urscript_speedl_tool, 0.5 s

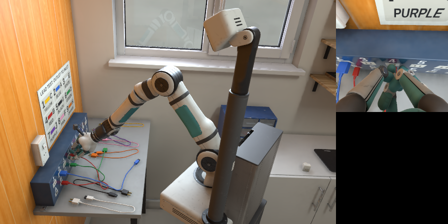R -433 835 1061, -79 60 -8, 44 67 60, 22, tips 0 24 108, -22 9 81, 15 21 147, 4 -8 128, -24 -8 147. Base. Camera 944, 3 48 88, 100 -5 0

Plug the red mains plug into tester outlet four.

speedl(in_tool([-0.021, 0.028, -0.022, -0.17, -0.02, 0.03]), a=5)
rq_move(209)
set_thumb([0.000, 0.000, 0.000])
set_index([0.000, 0.000, 0.000])
set_middle([0.000, 0.000, 0.000])
set_ring([0.000, 0.000, 0.000])
set_little([0.000, 0.000, 0.000])
set_base([0.000, 0.000, -0.001])
